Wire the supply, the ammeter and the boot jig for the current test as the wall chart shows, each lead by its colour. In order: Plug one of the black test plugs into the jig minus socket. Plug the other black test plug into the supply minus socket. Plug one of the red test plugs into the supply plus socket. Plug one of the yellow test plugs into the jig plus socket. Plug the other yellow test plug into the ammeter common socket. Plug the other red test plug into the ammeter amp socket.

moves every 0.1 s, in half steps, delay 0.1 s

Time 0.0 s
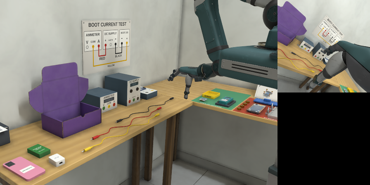C517 R547582544468588536448452571096t515488623i521606624m504606625e563466531

hold
Rm500498500
Ri498500500m500481499
Ri496500500m500456485
Ri495500500m501445462
Rm502459456
Ri498500500
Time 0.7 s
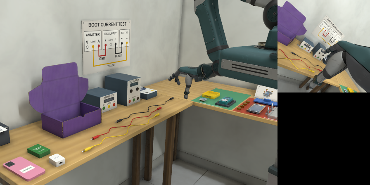C517 R547582544468588536448452571074t515488623i516605624m505548591e563466531

hold
Rm501498493
Rm500500495
B504500495
B516500482
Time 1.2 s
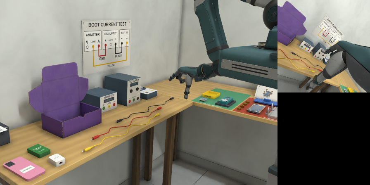C517 R547582544468588536448452571072t515488623i516605624m506543575e563466531

B532499464
R497504508 B545498448
R499504509 B555497438
B559496433
B559496434
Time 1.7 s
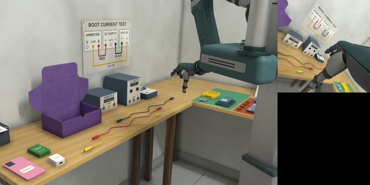C517 R551582573474588541460452578072t515488623i516605624m506544575e564466553

B553497442
B542498455
B528499469
R502496494 B513500486
R499496494
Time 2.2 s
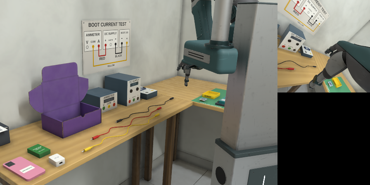C517 R560582602482588544474453584072t515488623i516605624m506544575e570466583

R499498494
hold
hold
hold
hold
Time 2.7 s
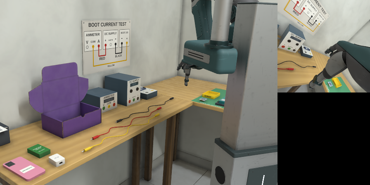C517 R560582602481588544474452584072t515488623i516605624m506544575e570466584

hold
hold
hold
R500508500e500508500
R500520500e500520500
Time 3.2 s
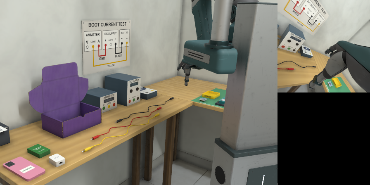C517 R560582601481588544474452584072t515488623i516605624m506544575e570466584

R500536500e500536500
R500546500e499548502
R500554500e499556504
R500552500e499554504
R500546500e499546502
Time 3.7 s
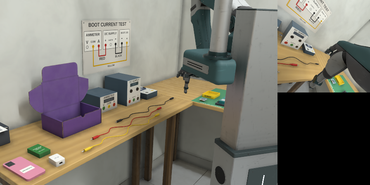C517 R560595601481588544474452584072t515488623i516605624m506544575e570479585

R500540500e500540500
R500540500e500540500
R500540500e500540500
R500538500e501536498
R500540500e501540498
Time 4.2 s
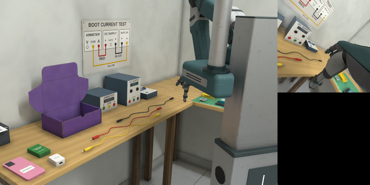C517 R560604601481588544474452584072t515488623i516605624m506544575e570488585

R500542500e500544500
R500538500e501538498
R500526500e503524492
hold
hold
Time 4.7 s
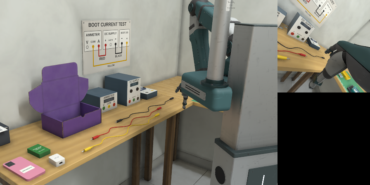C517 R560613601481588544474452584072t515488623i516605624m506544575e570497584

hold
hold
hold
R499506512500500497500t500507502i499494502
R497514525499498492500t500512501i499489501
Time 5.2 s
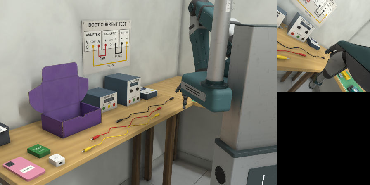C517 R560613602482588544474452584072t515488623i516605624m506544575e570497584

R495522545498496486500i500488501
R493526563497494481500t500510499i500489497
R490528581493492475500t500509494i500489489
R491528594492490473500t500512488i501487483
R492520602492488470500t500512484i501489486
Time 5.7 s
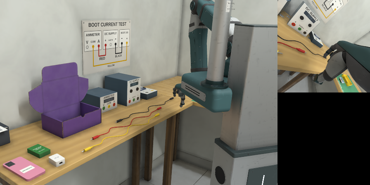C517 R558621620496592540461462584039t516508619i515581615m506544575e573495583

R493512605492488470500t501510487i502490492
R495504606492486470500t501512493i501490498
R497500605491486472500t501510497i500495499
R499494607491486472500t501510499i500495500
R502492606491484472500t500502500i500498500
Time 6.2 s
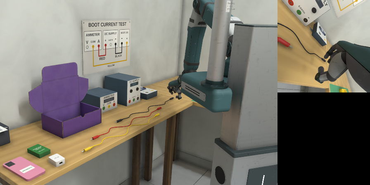C517 R558622648517593533443482580017t517525606i517570607m506544575e576493583

R501496603491484474500t500502498i501492497m500500498
R501504596492486477500t500499500i500497500m501500500
R501520579493488483500t500502500
R500534556495492489500t500504499i500497499m501500500
R499540533499496494500t501512496i502488495m500500497
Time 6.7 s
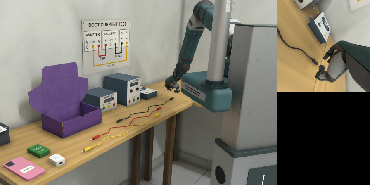C517 R559625669530591529432499574013t517527606i517565607m507543574e577500587

R499534516t500502500i500498500m499500500
R498522506t500497502i499505503
R499508502500500500500i499508503
Rm500500501
hold
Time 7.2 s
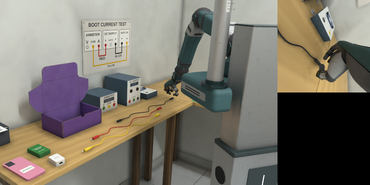C517 R559630672531591529432500573011t517528606i518565608m506543574e577509590

R500502500t500498500i499502500
R497518508
R495536514
R496540512
R499532504
R500518500
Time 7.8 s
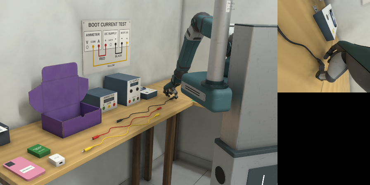C517 R558636674531591529432500573014t517527606i517567608m506543574e576515591

hold
hold
hold
Rt500505500i500495500
hold
Ri501495500
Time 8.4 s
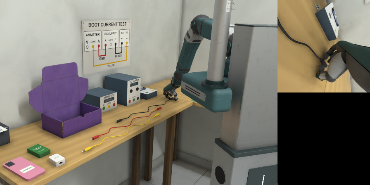C517 R558638675531591529432500573011t517529607i517565608m506543574e576517592

Ri501495500
Rt500501500i500495500
Rt500498500i500495500
Rt500496500i500495501
Ri500495501
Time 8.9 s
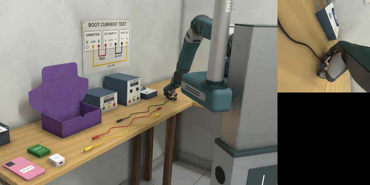C517 R558638675531591529432500573005t517530606i518558608m506543574e576517592

Ri500495500
Ri501495500
Rt500503499i500498499m500500499
Rt501504499m500500497
R501500498t500505499i500498499
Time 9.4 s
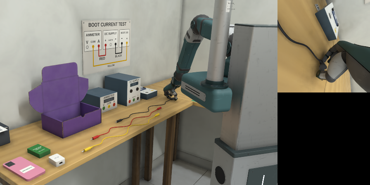C517 R558638675531591529432500573004t517529606i519553608m506543574e576517592

R500494500t500503499m500500497
R500488500m500500497
R500482500t500500499i501497498m500500497
R500478500
R500476500
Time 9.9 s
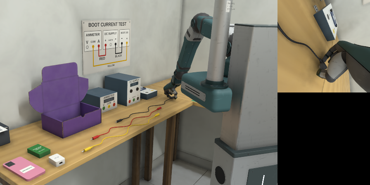C517 R558635674531591529432500573003t518531606i519554608m506543569e576515591

R500478500t500501500
R500480503
R500488500
R500494500
R500498500
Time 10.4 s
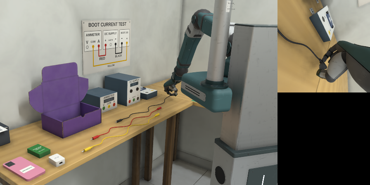C517 R558631674531591529432500573002t518531607i519554608m506543568e576510590

hold
hold
R500494500500504503500
R497490500500508507500
R494484501501512513500
R489480502502516518500
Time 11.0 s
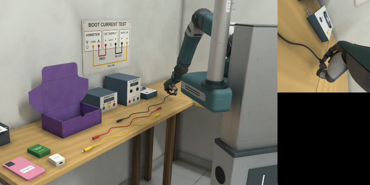C517 R557630674529592528434498575002t518531607i519554608m506543568e577509590

R483478500501520523500
R480480501502522526500
R479482502502524528500
R479484502501524530500
R480486501501524530500
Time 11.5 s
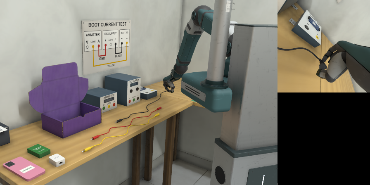C517 R552624675512596525452483586002t518531607i519554608m506543568e576506589

R480488501501522530500
R477490501501522530500
R477490501500522532500
R480492501500520532500
R480492501500520532500
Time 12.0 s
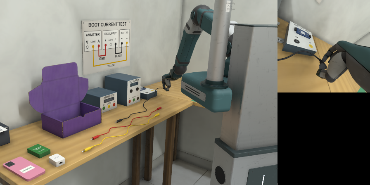C517 R546621675490596525477473594002t518531607i519554608m506543568e574506588

R480492501500520532500
R480492501500518532500
R480494501500518532500
R479494502499518533500
R479494502499518533500
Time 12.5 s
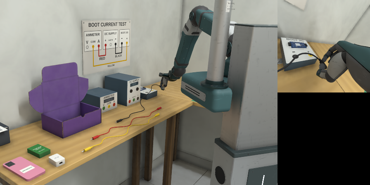C517 R540619676468590529502470595002t518531607i519554608m506543568e573507588

R479494502500518534500
R480494501500516534500
R477494501499516533500
R477496501498514535500
R477496501498514535500
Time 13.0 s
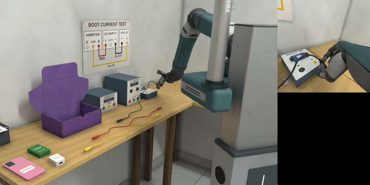C517 R533617676447577534525476594002t518531607i519554608m506543568e571509588

R477496501498514535500
R474496502498512535500
R473498501496512537500
R472498502496512537500
R472500502496510534500
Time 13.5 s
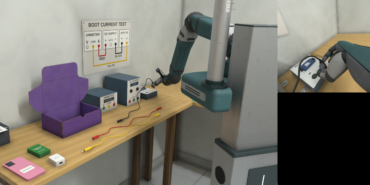C517 R525616677428556541543491590002t518531607i519554608m506543568e567515589

R472502502496508534500
R472504502497508529500
R474508502497504525500
R479514502500502514500
R484520501498500506500
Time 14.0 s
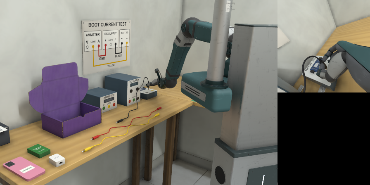C517 R518616678419539543549504587002t518531607i519554608m506543568e565520589

hold
R497504500
hold
hold
R500504500497500500500
R500508500
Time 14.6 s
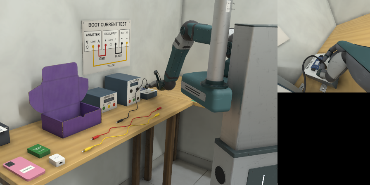C517 R516619678418539543548505587002t518531607i519554608m506543568e564524589

R500508500497500500500
R501508498
R501508498
R502508501
R502506501
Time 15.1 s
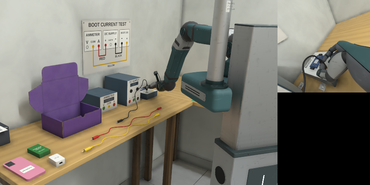C517 R516621678418539542548507587002t518531607i519554608m506543568e563525589

R500504500
R500504500
hold
hold
hold
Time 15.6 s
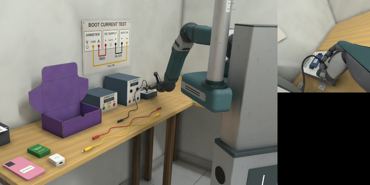C517 R517622678418539542549507587002t518531607i519554608m506543568e563526589

R500500500496498492500t499504498i501494496
R500500500493496485500t499510495i502489492
R498500499491494482500t500514492i503485489m500501498
R500502497491494482500t499510494i502487491m500500497
R500502497489494480500t499508495i502488492m500500497
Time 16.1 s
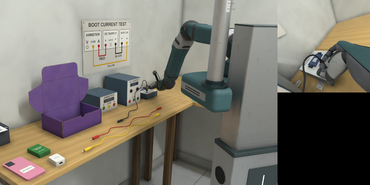C517 R517622678421547539547506588002t518533607i519555608m506544568e564523589

R501504498490494483500t499510494i502486491m500500497
R501510498494496488500t500512493i503484489
R501518498t500514491i503483487m500501498
R500524497t500516489i503481485
R500528497t501519488i505479484
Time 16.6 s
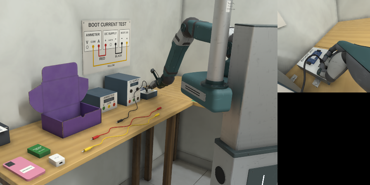C517 R517623678426559532544506590002t518533607i519555608m506544564e564520588

R498530496t500520487i505479483
R499532494t500521486i504480485
R499532492t500521486
R499530492
hold
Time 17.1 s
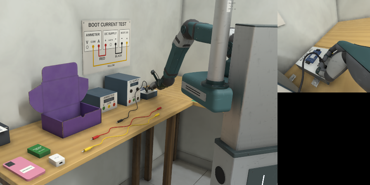C517 R517625677425558533544506590002t522533607i519555607m506545563e564522589

R495520494497500500500
hold
hold
R497510498
R497500500
R497498500
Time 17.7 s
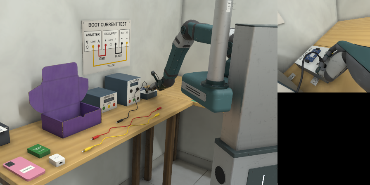C517 R517626677426559532544506590002t523534607i519555608m506545563e564523589

R496494502
hold
R494492501
hold
hold
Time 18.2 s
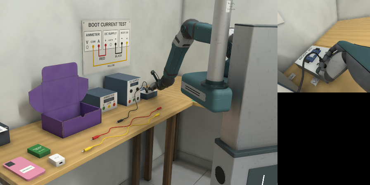C517 R517626677426559532544507590001t522534607i519556609m506545563e564522588

R497494500
Ri505478483
hold
hold
hold
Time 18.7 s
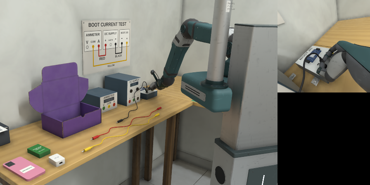C517 R517625677426559532544507590001t520534606i518556609m506545563e564521588

hold
hold
Rt502518488i506477481
Rt501516492i504481486
Rt501506497i502492496
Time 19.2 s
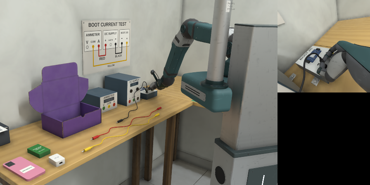C517 R517625677426559532544507590001t520535606i518556610m506545563e564522588

Rt500499500i500501500
Rt500497500i499503500
Rt500495500i499506499
R500500500500500500500t499491501i498511498m500499505
Rt498491502i499508499m500500506
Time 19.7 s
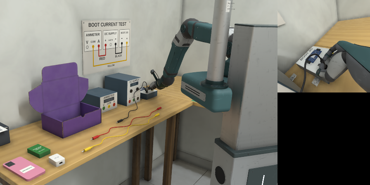C517 R517625677426559532544507590007t519530606i518560609m506545563e564521588

Rt498498500i499504499m500500506
R502500501t499503499m500500506
R508492499m500499505
R516480494500502500500i500499500
R525466486m500500502
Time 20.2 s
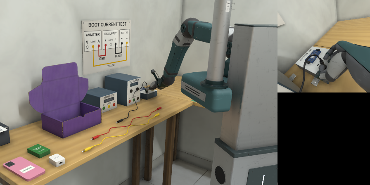C517 R518624677426559532544507589012t517528606i517566608m506543573e564521588

R526462477500502497500
R513464460500496493500
R493470439500490490500
R476480420499482484500
R462488408499476480500
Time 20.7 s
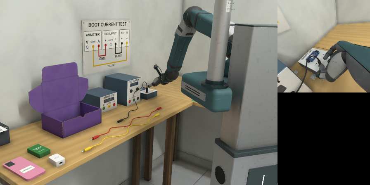C517 R521615666428563529541504591011t517529606i517566608m506544574e565507586

R454494402499472477500
R449498401499470477500
R451500405499470477500
R452502408500470478500
R454504412500468478500
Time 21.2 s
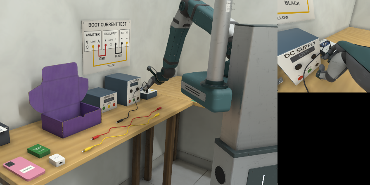C517 R510614642437576513518498598011t517528606i517566608m506544574e559496578

R456506413502468477500
R460508414500468478500
R462508415502468480500
R465510414502468480500
R466510416502468480500
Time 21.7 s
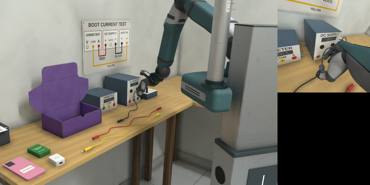C517 R500617617454589497486496599011t517528606i517566608m506544574e550490568

R466510416503468482500
R467512414504468483500
R467514414504466483500
R466516413504466483500
R466520413503466485500
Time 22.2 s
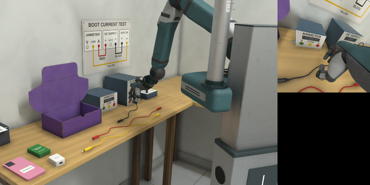C517 R494620597469594490459496591011t517528606i517566608m506544574e544488561

R466524413503468485500
R467528421504470488500
R469530432504474491500
R475532451502482494500
R482530470500490497500
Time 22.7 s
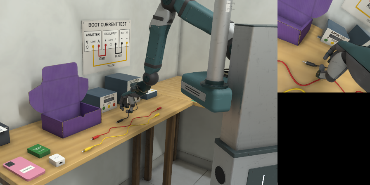C517 R486627578483598487436499577011t517528606i517566608m506544574e535491553

R489520488
R496508495
hold
hold
R491518503t500498500i500501500
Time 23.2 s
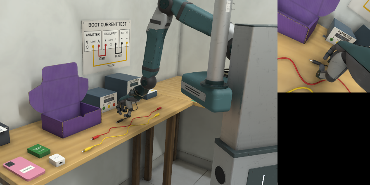C517 R485631575484598486434500575011t517528606i517566608m506544574e532495552

R483536503
R486540502
R494532501
R502516501
R502506501
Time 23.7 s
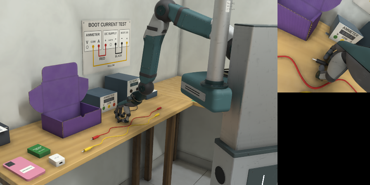C517 R482639576484598485434500575013t517527606i517566608m506544574e529502553

hold
hold
Rt500505500i500495500
hold
Ri500495500
Ri500495500
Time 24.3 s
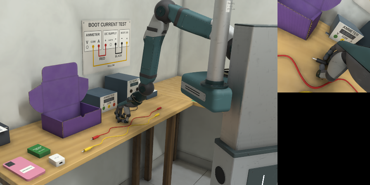C517 R482639576484598486434500575007t517531606i518562608m506544574e529502553

Rt500502500i501495500
Rt500502500i501495500
Rt501503500i501495500
Rt500499500i500499500
Rt500501499i500498498m500500499
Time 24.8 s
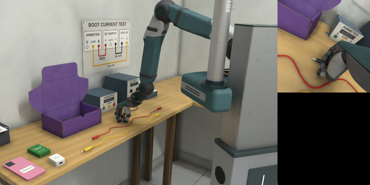C517 R482639576484598486434500575002t518533607i519557609m506544574e529502553

Rm500500497
Rt500504498i500497498
R500494500m500500497
R500490500m500500497
R500484500t500502499m500500497
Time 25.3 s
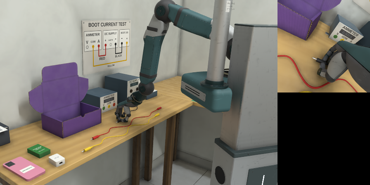C517 R482638576484598486434500575001t517534606i519556608m506544570e529502553

R500480500m500500497
R500478500
R500476500
R501480498
R500484500
